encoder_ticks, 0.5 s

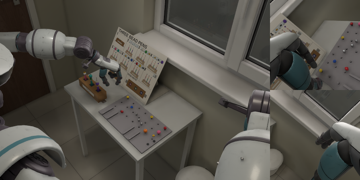R joints 63 103 -20 109 95 -65 16, 594 -582 1176, -1 0 -100, 100 0 -1, 119, tips 21 -14 152, 30 130 154, 6 130 155. L joints 105 54 -85 107 70 -48 16, 752 152 886, 3 -2 -100, -75 66 -4, 15, tips 21 -33 153, 23 -83 155, 9 -54 93. Torso joints 416. Base. Camera -16 -640 1823, 57 47 -67, 64 -77 0
2760,3218,1822,3292,3132,1313,2233,119,21,-14,152,30,130,154,6,130,155,3238,2662,1077,3261,2844,1507,2226,15,21,-33,153,23,-83,155,9,-54,93,416,0,0,2048

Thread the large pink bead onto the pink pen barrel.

2761,3218,1821,3292,3133,1314,2232,119,21,-14,152,30,130,154,6,130,155,3217,2524,1057,3213,2811,1520,2218,14,21,-33,153,23,-83,155,9,-54,92,416,0,0,2048
